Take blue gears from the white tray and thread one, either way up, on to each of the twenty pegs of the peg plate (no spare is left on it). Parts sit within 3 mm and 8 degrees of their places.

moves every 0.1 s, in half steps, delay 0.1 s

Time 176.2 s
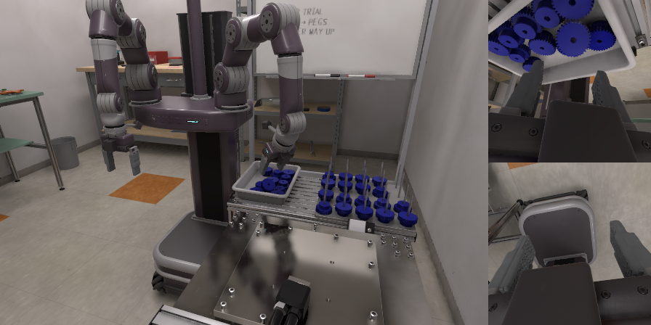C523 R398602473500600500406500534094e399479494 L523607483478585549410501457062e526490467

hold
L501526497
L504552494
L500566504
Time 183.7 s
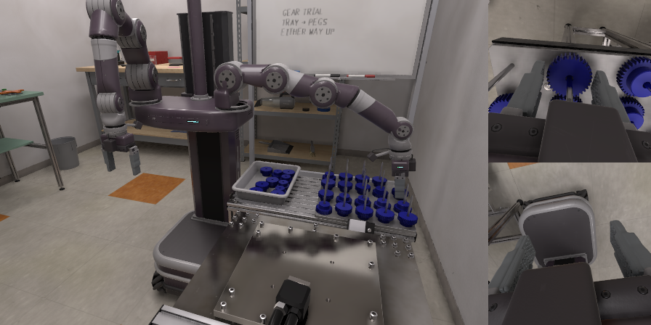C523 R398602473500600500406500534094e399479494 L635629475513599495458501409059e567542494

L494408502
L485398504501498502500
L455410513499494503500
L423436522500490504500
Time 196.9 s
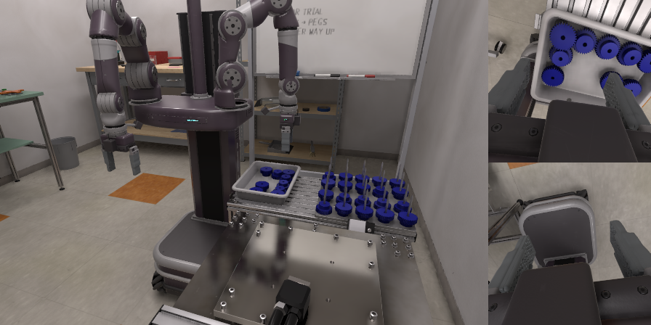C523 R398602473500600500406500534094e399479495 L542598518501600500475500403092e529472517

done
